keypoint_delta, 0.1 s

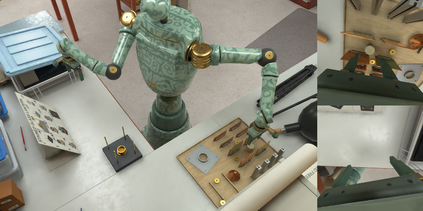R -530 1101 1162, 0 100 0, -77 0 64, 110. L 485 1241 771, -1 100 1, -83 0 -55, 60. Base. Camera 2142, -2 77 64, 100 2 0

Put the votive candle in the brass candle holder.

R500500500 L502511499502501500502500500 B500500500
